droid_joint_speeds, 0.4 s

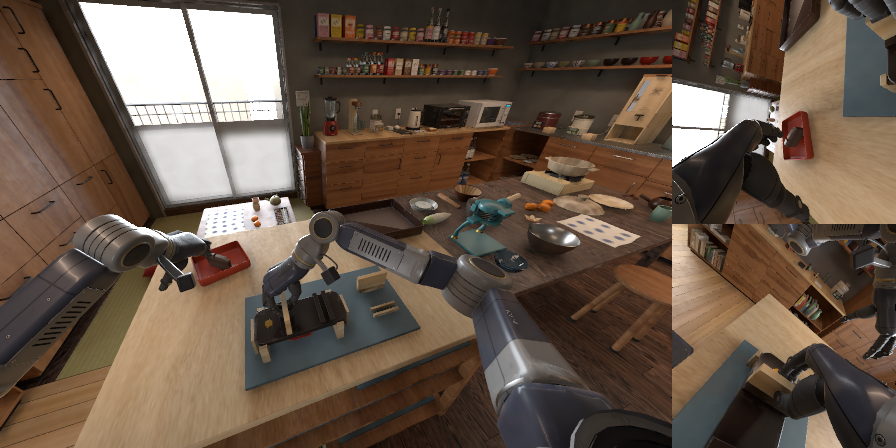R joints 18 79 -76 75 102 -72 -47, 481 47 119, 1 3 -100, -16 99 3, 7, tips 14 35 124, 24 57 125, 6 57 125, -10 43 57, -22 42 52. L joints 52 77 -66 98 50 -79 -6, 581 275 189, 25 42 -87, -84 54 1, 96, tips 15 12 123, 21 -105 124, 4 -106 125, -12 -107 122, -27 -101 104. Torso joints 526. Base. Head -10 33. Camera 122 -15 587, 82 -15 -55, -18 -98 0

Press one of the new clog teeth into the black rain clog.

[0.00, -0.08, -0.03, -0.02, -0.05, 0.04, -0.05, 1.00, 0.001, 0.010, -0.006, -0.001, -0.005, -0.003, -0.001, -0.005, -0.003, 0.000, 0.000, 0.000, 0.000, -0.001, -0.002, -0.01, 0.00, 0.00, -0.02, 0.00, 0.01, -0.01, 0.00, 0.000, 0.000, 0.000, 0.000, 0.000, 0.000, 0.000, 0.000, 0.000, 0.000, 0.000, 0.000, 0.000, 0.000, 0.000, -0.001, 0.000, 0.000, 0.000, 0.00, 0.00]
